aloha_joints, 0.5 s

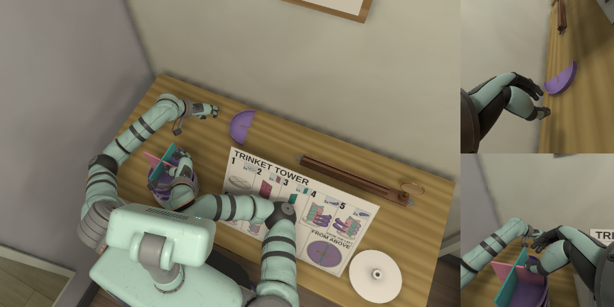R joints 77 -2 -59 121 57 -129 169, 320 211 282, 12 77 -63, 99 -9 8, 26, tips 13 20 104, 20 59 105, 6 59 105. L joints 36 50 -14 94 82 -67 -13, 597 277 106, 34 4 -94, -63 75 -19, 25, tips 13 -20 105, 20 -58 105, 5 -58 106. Torso joints 233. Base. Camera 43 -219 1222, 36 28 -89, 50 -86 -6
[0.628, 0.868, -0.252, 1.642, 1.437, -1.165, -0.225, 0.31, 0.013, -0.020, 0.105, 0.020, -0.058, 0.105, 0.005, -0.058, 0.106, 1.346, -0.031, -1.024, 2.107, 1.000, -2.255, 2.955, 0.33, 0.013, 0.020, 0.104, 0.020, 0.059, 0.105, 0.006, 0.059, 0.105, 0.233, 0.000, 0.000, 0.000]

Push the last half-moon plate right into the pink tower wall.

[0.639, 0.862, -0.260, 1.638, 1.429, -1.169, -0.217, 0.31, 0.013, -0.019, 0.105, 0.019, -0.059, 0.106, 0.005, -0.058, 0.106, 1.341, -0.017, -1.020, 2.118, 1.000, -2.248, 2.951, 0.33, 0.013, 0.020, 0.104, 0.020, 0.059, 0.105, 0.006, 0.059, 0.105, 0.233, -0.022, 0.080, -0.209]
